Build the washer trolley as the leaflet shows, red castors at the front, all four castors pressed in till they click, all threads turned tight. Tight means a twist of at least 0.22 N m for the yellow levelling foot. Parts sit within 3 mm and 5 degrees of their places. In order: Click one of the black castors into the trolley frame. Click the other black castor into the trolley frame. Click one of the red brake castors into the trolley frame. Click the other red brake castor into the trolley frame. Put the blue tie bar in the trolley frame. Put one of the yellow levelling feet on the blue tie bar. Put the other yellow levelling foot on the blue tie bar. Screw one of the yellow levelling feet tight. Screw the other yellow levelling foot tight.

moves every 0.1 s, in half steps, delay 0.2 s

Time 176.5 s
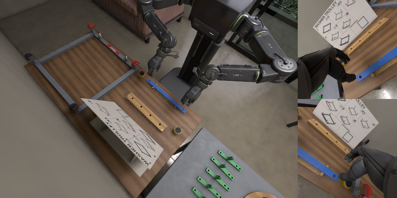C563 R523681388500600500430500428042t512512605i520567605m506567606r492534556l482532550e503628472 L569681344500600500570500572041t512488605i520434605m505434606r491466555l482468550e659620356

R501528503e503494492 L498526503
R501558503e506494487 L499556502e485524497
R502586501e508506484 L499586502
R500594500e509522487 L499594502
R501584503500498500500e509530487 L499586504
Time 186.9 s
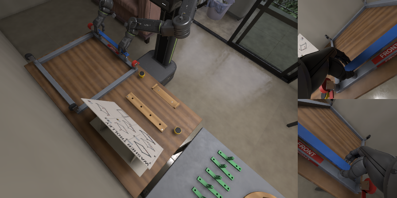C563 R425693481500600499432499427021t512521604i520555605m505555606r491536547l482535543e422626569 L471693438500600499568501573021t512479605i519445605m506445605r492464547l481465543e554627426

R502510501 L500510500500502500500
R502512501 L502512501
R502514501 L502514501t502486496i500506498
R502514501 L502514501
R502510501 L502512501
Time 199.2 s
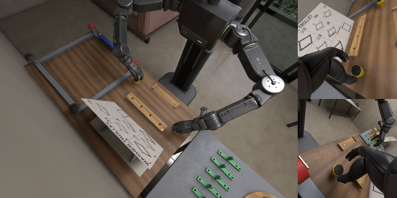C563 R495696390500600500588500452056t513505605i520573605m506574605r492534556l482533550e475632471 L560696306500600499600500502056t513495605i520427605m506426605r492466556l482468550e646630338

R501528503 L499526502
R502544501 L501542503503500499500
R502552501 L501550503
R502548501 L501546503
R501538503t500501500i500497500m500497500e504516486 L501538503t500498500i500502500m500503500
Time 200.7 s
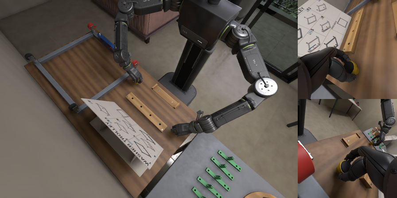C563 R495707390500600500588500452038t513511605i520561605m506561606r492534556l482533550e476637468 L560707306500600501600500502038t513489605i521438606m505437606r492466556l482468550e643634338

R501490503t501513498i500496499m500495498r500500497l500500498 L501488503t501486498i499503499m500505499l501500498
R501470503t501517497i499493498m499493497 L501470503t501489499r500500497l501500498
R502438501t501515497m499492497 L501438503t501489499i499506499m500506499l501500498
R502404501t501516497i499491498m500490497r500500498l501500498 L501406503m500507498r500500498l500500498
R502378504500498500500t500516497r500500498e493444514 L500380507t501489498r500500498l500500498
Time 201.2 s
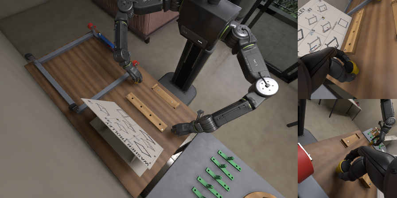C563 R495703390500600500588500452036t513513605i520561605m505561605r492534553l482533548e476635469 L560703306500600501600500502036t513487604i520438605m505438605r492466553l483467547e644633338

R504368508500494500500r500500498l501500498e493436514 L500368512t501487498r500500498l500500498
R511380517500484500500 L501380532t501485498i500507499m500507498r500500498
R522412529500468500500r500500498l500500498 L501408560501502498500t501484497i500508499r500500498l500499498
R532446543500452500500 L502442595501504498500m500508498r500500498e536474511
R539474554503436499500 L502470624501506498500e537482513
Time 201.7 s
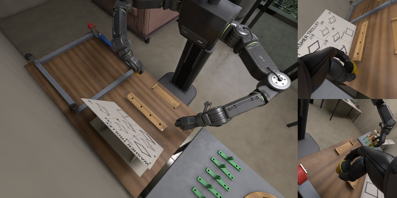C563 R498678393500600499592500461035t513512604i520560605m506560605r492533550l483533545e475624473 L560678311500600500600500502035t513486604i521439605m505438605r492467550l482467544e650624339

R543490562503428499500t501517497r500501498l500501499e502480489 L502488643500506500500r499499499l500499499e534484513
R546498564503424499500e505466482 L503496653500508500500
R544500560501428498500e507452483 L504498654502508501500
R539500554501438498500e508454481 L503498655503508499500r500499499
R529500540501454498500e507468483 L503500645503506499500
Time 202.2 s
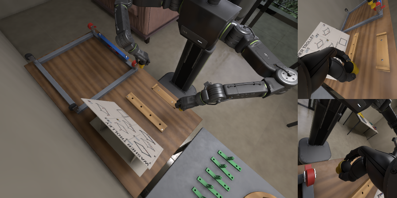C563 R506676405500600499599500510035t513512604i520560605m506560605r492534548l482534544e475619472 L560676340500600499600500497035t513486604i521439606m506438605r491466548l482465543e657621341

R517500525503472499500r500501499l500501499e505478489 L502500628503506499500
Re503492492 L501500597
L500500558
hold
L502500508
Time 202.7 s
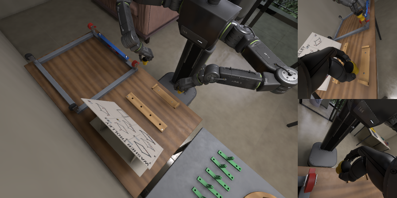C563 R509676409500600500597500526035t513512604i520560605m506560605r492535547l482535543e476614470 L561676361501600500600499494035t513486604i521439606m506438605r492465548l482465543e655620341

hold
hold
hold
hold
B500495500
B500487500
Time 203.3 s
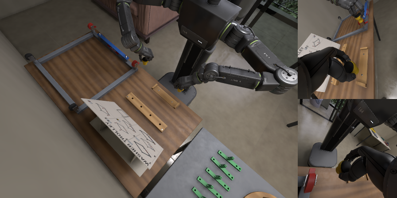C563 R509676409500600501597500526035t513512604i520560605m506560605r492535547l482535543e476614470 L561676361501600501600499494035t513486604i521439606m506438605r492465548l482465543e655620341

B501477500
R495500508498500499500 B502468500
B502460500
B502452500
Rt502517497r499501500 B502445500
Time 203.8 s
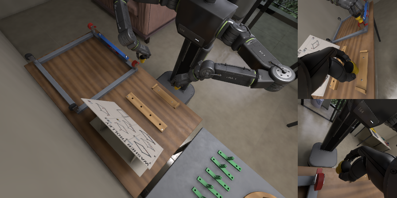C563 R499676417500600500597500526035t513512604i520560605m506560605r492535547l482535543e466614479 L551676369501600501600500494035t513486604i521439606m506438605r492465548l482465543e645620349

B502438500
B502434500
B503430500
B503428500
B503427500
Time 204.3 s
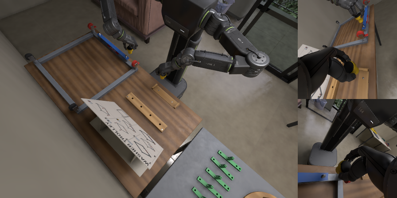C563 R478676435500600500597500526035t513512604i520560605m506560605r491536547l482535543e442614499 L530676388501600501600500494035t513486604i521439606m506438605r492465548l482465543e621620370

B503428500
B503430500
B503433500
B502437500
B502442501
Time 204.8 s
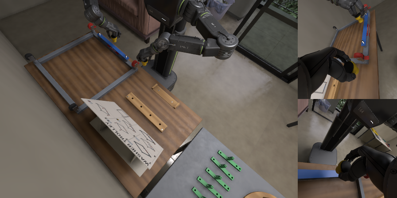C563 R449676459500600500597499526035t514512604i520560605m506560605r491536547l482535543e414614523 L501676412501600501600499494035t513486604i521439606m506438605r492465548l482465543e594620393

B502449501
B502457500
B501465499
B501474500
B501483500
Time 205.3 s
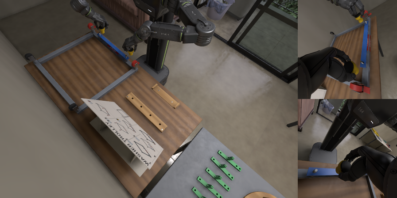C563 R429676477501600500596499526035t514512604i520560605m506560605r491536547l482535543e395614539 L481676429501600501600499494035t513486604i521439606m506438605r492465548l482465543e575620410

hold
hold
hold
hold
hold
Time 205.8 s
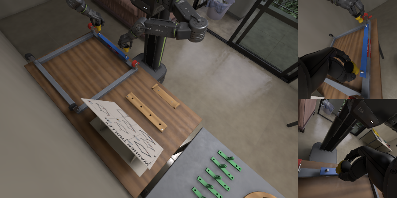C563 R425676480500600500597500526035t514512604i520560605m506560605r491536547l482535543e392614542 L477676432501600501600499494035t513486604i521439606m506438605r492465547l482465543e571620412

hold
R498500506500484500500e505486484 L496518507499500502500
R497498508500466500500e513466470 L493538510
R498498511500446500500e527432448 L491550511498502503500
R494498513500434500500e545408429 L491546511
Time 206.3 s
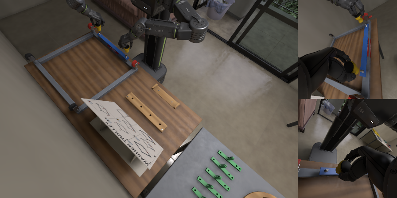C563 R425676481501600500595499530035t514512604i520560605m506560605r491536547l482535543e393612540 L476678433500600501600500494035t513486604i521439606m506438605r492465547l482465543e571621412

R492498516500426500500e560394420 L495530508
R491496518500424500500t500517497e571400417
R491496518502422501500e575414422
R492496516501422503500e571432432
R492498516501422503500e562448445
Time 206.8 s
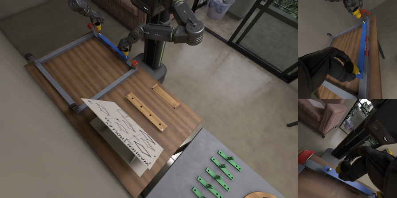C563 R423676484501600500566499575035t513512604i520560605m506560605r491536547l482535543e404593525 L475685434499600500600501493035t513486604i521439606m506438605r492465547l482465543e568623411

R492504516500426500500e546466459
R493518514500436500500e521494471
R494534513500450500500e500520478
R497546508502468501500
R498546506 Lt502485497i498508498r500499499
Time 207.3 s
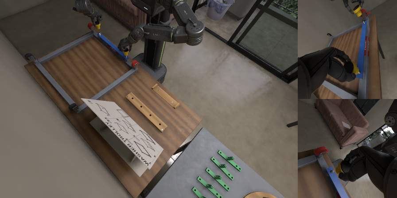C563 R421679486500600501522499598035t513512604i520560605m506560605r491536547l482535543e412587517 L475685434499600500600501493035t513486604i521439606m506438605r492465547l482465543e568623411

R501532503
hold
hold
hold
hold
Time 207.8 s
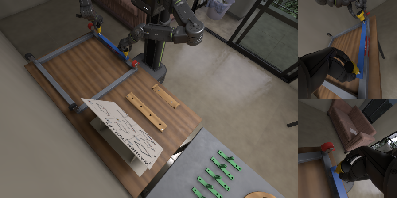C563 R421685486500600501515499599035t513512604i520560605m506560605r491536547l482535543e411591515 L475685434499600500600501493035t514487604i520439605m505439605r492464547l482465543e568623411

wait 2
R501502503498500499500 L499500502
R501504503e489512505 L499504502497500501500
R499506504e485518509 L499506502t500484498
R499508504e483522508 L499508502497500498500
R499510502 L499510502
R501512503 L501512503498500499500
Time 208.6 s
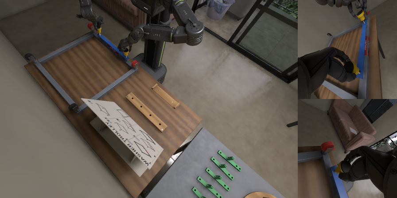C563 R421686487500600501515499599035t513512604i520560605m506560605r491536547l482535543e409593516 L475686434499600499600501493035t514487605i520439605m505439605r492464547l482465543e568624411

R501512503 L501512503
R501510503 L501510503
L501506503
hold
hold
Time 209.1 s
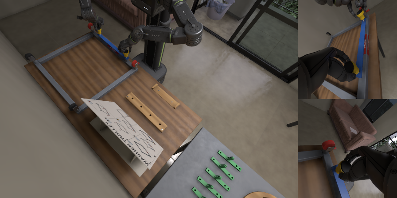C563 R421688487500600501515499599035t513512604i520560605m506560605r491536547l482535543e408596516 L475688434500600498600500493035t513487605i520439605m505439605r492464547l482465543e567625411

hold
R501504503 L501502503t500484497i500507499
R501508503 L501508503
R501512503 L501512503
R502512501 L502512501
R500508500497500501500 L502508501503500499500
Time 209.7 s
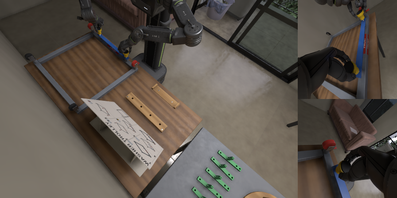C563 R421689487500600501515499599035t513512604i520560605m506560605r491536547l482535543e408597515 L475689434500600498600500493035t513487605i521439605m506438605r492464547l482465543e567625410

R501504498497506501500 L504504501503506499500
R501502498497538501500 L505502503501538498500
R501502498498576499500e466528537 L503502502501576498500
R500502500498608499500e445546565 L502502501499608497500
R500502500498624499500e435556591 L500500500500622500500
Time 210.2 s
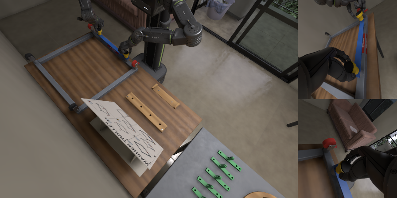C563 R421691486500600500526500597035t513513604i520560605m506561605r491536547l482535543e406599517 L475691434500600499599500483035t512486605i521438606m505437605r492464547l482465543e566624410

R500500500500632500500e434564612 L500500500502632501500
R500500500501636498500e438576627 L502500501504636501500
R500500500501638498500e446584647 L501500503503640499500
R497500501499640497500e461578649 L501500503503640499500e385506489
R496500502498640499500 L501500503500640500500
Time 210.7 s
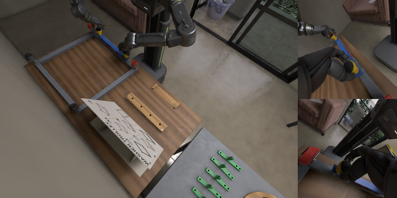C563 R422691486499600500591501542035t512513604i520560605m506561605r491536547l482535543e393611539 L475691434500600499549499413035t513485605i521438606m505437605r492464547l482465543e553626408

R496500502498642499500e494532630 L499498502500640500500e361446511
R496500502498640499500t503515498i498490498e504518618 L498498503498640499500e347402529
R498500503498640499500e511518608 L499498502499640497500e337370551
R498500503497612498500 L500498500498612496500e370392556
R499498504497570498500 L500496500498568496500
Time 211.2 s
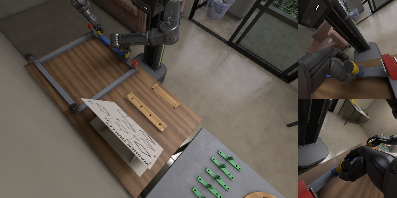C563 R421691486499600501584501446035t513514604i520561605m506562605r491536547l482535543e391619565 L475691434498600500453499411035t514487605i521439605m506439605r492464547l482465543e526614410

R499498504497530498500 L500498500498530499500
L500498500
Lt497485497
R499500504
Rt501510499i499492499m500491498 Lt499490498i499506499m499506498
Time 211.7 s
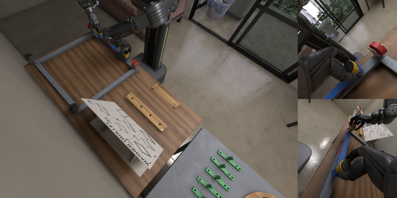C563 R421691486500600499556499417035t513514605i520562605m506562606r491536547l482535543e392619571 L475691434500600500423500437035t514486605i521438606m506438605r492464547l482465543e516606415

R499500504500502500500t500503500i500498500m500497500 L501498503498502499500t500497500i500502500m500502500
R499500504500494500500t500499500i500501500m500501500e499510497 L499498504498500499500t501501500i500499500m500499500
R501502503502454501500t500499500i500501500m500501500e494528480 L501500506500482500500t500501500i500499500e506498499
R504502501502408501500t500498500i500501500m500501500 L503500507500460500500t500502500i500498500m500498500
R509500501500372500500t500497500i500501500m500501500 L504500508500442500500t500502500i500498500m500497500
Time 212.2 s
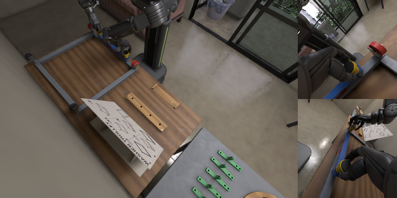C563 R421691486500600499558499418038t513513605i520564606m506564606r491536547l482535543e392620571 L475691434500600500422500437038t515488605i521437606m505437606r492464547l482465543e516606415

R519498503498366499500t500494499i500505499m500506499r500500501l500500501 L506498509500434500500t499505500i500492500m500493500r500500501l500500501
R539496516499400497500t500490499i499511499m500512498l500499503e494510436 L505498511500432500500t499511500i499488500m500489500r500501503l500501503e560524475
R561498528498444499500t500491500m500510499r500498505l501497503e498498467 L503498517502438501500t499512499i499489499m500490499r500503504e560532475
R572498526500476500500i500506500r500499503l500499503 L494500534502456501500t499506500m500494500r500501505l500501504e535534483
R573500510500488500500r501498504 L486500553502476501500t499499500i499498500e511532491
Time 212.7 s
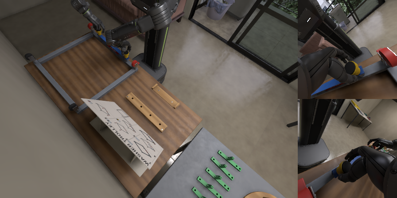C563 R424691487500600499598500482057t513504604i520573605m506574605r491536548l482534545e390625558 L475691436500600499454500411057t513497605i521427606m505427606r492465549l482466545e526608411

R561500480501492498500l500500501 L493500565499490502500r500500502l500500502
R540500457501492498500t495507501r500499503l501500501 L510500564t499493501r500500502l500500501
R509500446500492500500t492506500r500500503l501499503 L536500550500498500500t503490501l500500501e526508493
R481500449499492502500t490503500r500500501l500500501 L553500528502496501500t506490501r500500502e545516489
R453500469499492502500t488498499r500501501l500500502 L557500494t508492501l501500501e558516488
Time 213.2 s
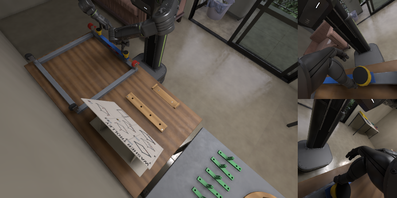C563 R436691485501600500600499491058t520507605i520577605m506577605r492533554l482533548e390624550 L475691448500600499469499405065t507501604i520423606m505423606r492466554l481467548e528612410

R440502494500492500500t490492499 L544502466t508497501e554512490
R442502526500492500500t494488499 L517502449501498498500t505500500
R460502550500492500500t500486499 L489500447t503503500l500500501
R493502562500494500500t505487500 L463498461498498499500t500506500
R524500559500494500500t510493501e500498536 L447500482500498500500t496509500
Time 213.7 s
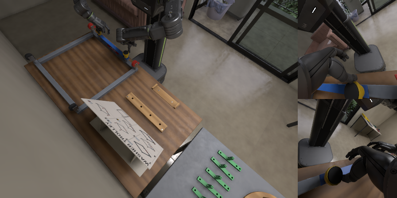C563 R428691483500600500600500497058t500507603i520577605m506577605r492534555l482533550e390625551 L483691443500600500471500404053t518489605i520423606m505423606r492466555l482467549e537614408

R550500537500494500500t513499502e501492510 L446500513499498502500t493510500
R563500513500494500500t514507502e500496481 L456500538t488507500
R558500481500492500500t506512502e501498455 L483498558499500502500t487498501
R541500460500492500500t499512501 L513498564500500500500t488490501
R507500449500492500500t496510501 L541498551500498500500t493486501
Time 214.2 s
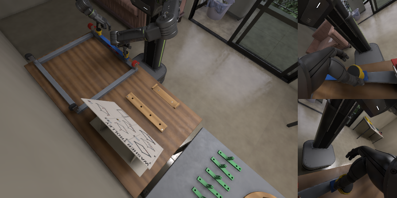C563 R433691490500600499600500502072t520493603i520577605m506577605r492534556l482533550e390624554 L473691441500600500473500404075t519511603i520423606m505423606r492466555l482467550e529615409

R477500451500492500500t490506500e507498449 L555500522t500487501e540494493
R452502468500492500500t488500500e505498474 L553502485502496501500t502491500e548496493
R438504493500492500500t486492500e500498500 L536502459t504496500
R442504526500492500500t489484500e496502531 L507502445t505502501
R457506551500492500500t496478500e496498546 L480500446498498499500t505508501
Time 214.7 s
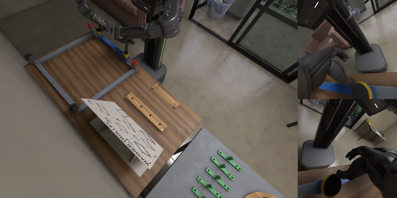C563 R431691482500600500600500509044t511520603i520577605m506577605r492534556l482533550e391624545 L482691446499600500475500403053t507489603i520423606m505423606r492466555l482467550e536614408

R490504563500494500500t504478500 L455502463498498499500t503513501
R523502560500494500500t512486501 L443502489498498499500t496516500
R550500540501494498500t515496502 L445500521500498500500t491514499
R564500516501494498500t518505503 L464498548t487505499e454498508
R559500484501494498500t510513503 L493498562499498502500t489497500
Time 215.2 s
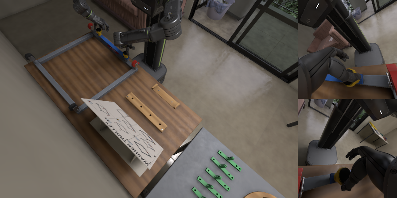C563 R428692490500600499599500514077t503487601i520577605m506577605r492534556l482533550e390624553 L476692439500600500477500403067t523503604i520423606m505423606r492466555l482467550e533615409

R540502457500492500500t502514502 L523498560t492492500
R505500446500492500500t498512501 L544500539502498501500t499492501
R474502449500492500500t489509501e507500449 L554500512502498501500t503493501
R449502469500492500500t486501501e503502478 L549502477t506495501e557518490
R437504490500492500500t487491501e500502500 L532502454501496498500t509498501
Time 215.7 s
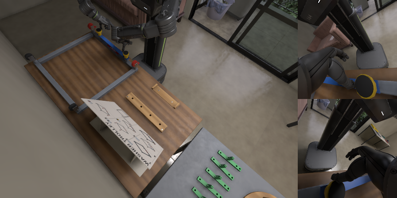C563 R435691486500600500598500519051t527513603i520577605m506577605r492534556l482533550e391624544 L478691449499600499478499402062t503498603i520423606m505423606r492466555l482467550e533614409

R448506502t488480501e498506511 L502502442t508503501
Rt494471501e499500509 L474504445t507508501
Rt501467500 L450502467498498499500t502512500
Rt507475498 L441500492500498500500t497511499
Rt508488499 L457498507t493508499
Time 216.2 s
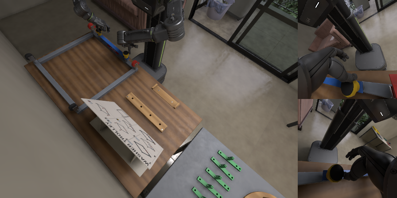C563 R427692484500600500597500523063t505501603i520577605m506577605r492534556l482533550e391624544 L479692439500600500481500402059t523495605i520423606m505423606r492466555l482467550e537617408

Rt505504501 L477498509t489501500
Rt503511502 Lt491497500
Lt491494500
Rt501506501 Lt493493500
Rt501506501 Lt495493500
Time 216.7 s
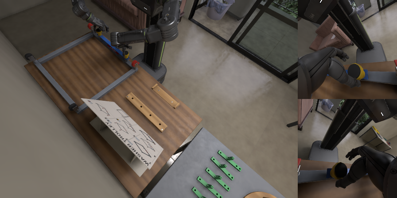C563 R426692484500600500597500523068t512497604i520577605m506577605r492534556l482533550e391624545 L474692439500600500481500402069t514505604i520423606m505423606r492466555l482467550e533618408

Rt501507501 Lt497493500
hold
Rt501508501 Lt501494501
Rt501509501 Lt503494501
Rt501510501 Lt504494501
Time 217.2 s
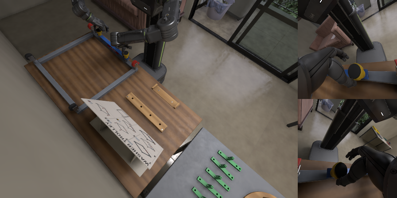C563 R426692484500600500597500523067t512498604i520577605m506577605r492534556l482533550e391624545 L473692439500600500481500402064t508500604i520423606m505423606r492466555l482467550e533618408

R501500517500498500500t501511501 L498498518500498500500t504493501
R496500538500494500500 L492498541500494500500t505493501
R509500556500492500500t502511501e497486534 L499498557500490500500t505492501e486500503
R529500562500490500500t505512501e499482531 L518498564500490500500t506490501e503494499
R553500547500490500500t507514501e500484507 L540498548500488500500t508490501e526488498
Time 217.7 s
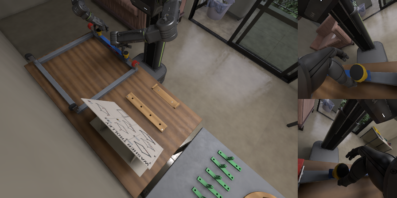C563 R425692488500600499597500525067t508497604i520577605m506577605r492534556l482533550e390624548 L472692443500600500484500401065t507501604i520423606m505423606r492466555l482467550e532618409

R568498516500490500500t503517501e502494482 L557498519499488502500t509492501e547494495
R562500479501490498500t499513500e504500450 L551500481500486500500t505499501e554500495
R540500450501490498500t498499500 L530502450500488500500t499505500e544506495
R500502438501490498500t497492500 L498502441501488498500t497506500e518506498
R465500436500490500500t498491500 L470500447500488500500t496504500i500499500e493504500
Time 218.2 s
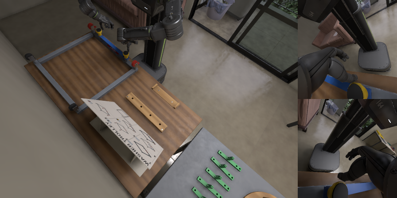C563 R436692490500600499595500532053t515511605i520577605m506577605r492534556l482533550e391621545 L480692446500600500493500400056t516492605i520423606m505423606r492466555l482467550e540617408

R435500464500490500500e508494467 L460502452t494500500i500503500m500505500
R416500504500490500500t500497499i500499500m500499500e502476501 L466502454499498502500
R422500528t500503500i500494500m500495500e496478524 L478502464499478502500t490499500m500505500
R446502527497500501500t501501500e496486524 L492500483500440500500t493504500i500503500m500504500e547510498
R478500515499476502500t501499500i500495500m500495500e504486486 L501498496500402500500t498505499i500503500e582508499
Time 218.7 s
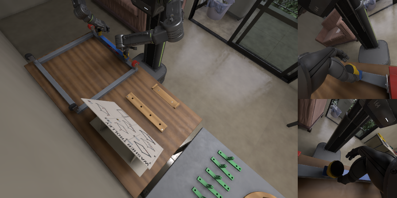C563 R424693484501600500592499538058t512505604i520575605m506575605r492534556l482533550e392619539 L475693435500600500500500400053t514492605i520426606m505428606r492466555l482467550e539618408

R497500505499438502500t501502500i500499500m500499500e518470440 L506498499500380500500i500504500
R503498499501400503500t500508500i500498500m500498500r500500499l500500499e537440400 L506498499499374502500t500503500i500499500e595506508
R501498498501382503500t500502500m500498500r499500500l501500500e555420383 L503500499499374502500t500495500i500502500m500503499l500500499e584500510
R500498500501376503500t500502500i500498500e567418384 L501498503501394503500i500504500m500505500l500501500
R499498502501374503500i500499500l500500501e570426400 L498494506502428504500t500490500i500509500m500505500
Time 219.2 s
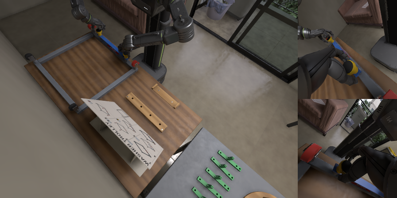C563 R421693486500600499560501580048t513509605i520569605m506570605r491534555l482533550e396611529 L476693433502600498577498436052t513495605i520429606m505432605r492466555l482467550e557618408

R501498503502392501500t500505500i500495500m500495500e557448428 L497494508502462504500t500490500i500504500m500499500e517500504
R501498503502426501500i500495500r501500500 Lt500496500i500504500m500499500e509508501
R501498503502460501500t500504500i500495500m500495500 Lt500496500
Rt500501500i500499500m499500500 Lt500498499m500502499
Rt500506499i500498499m500498499r500500499l500500499 Lt501492499i500504499m500505499r500500499l501499499
